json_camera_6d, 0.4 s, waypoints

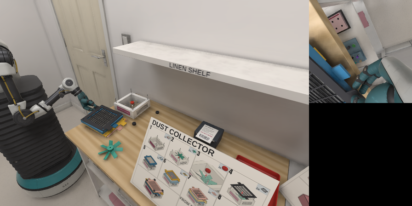R -402 27 1042, 95 32 -6, -22 78 59, 9, tips 16 36 123, 24 60 125, 6 59 124, -10 43 56, -22 42 50. Base. Camera 647, -1 -83 -55
{"arm": {"position": [-0.402, 0.027, 1.042], "rotation": [-0.234, 0.541, -0.808, -0.223, 0.779, 0.587], "gripper": 0.009, "thumb": [0.016, 0.036, 0.123], "index": [0.024, 0.060, 0.125], "middle": [0.006, 0.059, 0.124], "ring": [-0.010, 0.043, 0.056], "little": [-0.022, 0.042, 0.050]}, "base": [0.000, 0.000, 0.000]}

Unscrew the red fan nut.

{"arm": {"position": [-0.402, 0.027, 1.042], "rotation": [-0.234, 0.541, -0.807, -0.222, 0.779, 0.587], "gripper": 0.019, "thumb": [0.015, 0.030, 0.124], "index": [0.024, 0.064, 0.125], "middle": [0.006, 0.063, 0.125], "ring": [-0.010, 0.041, 0.062], "little": [-0.022, 0.040, 0.055]}, "base": [0.000, 0.000, 0.000]}
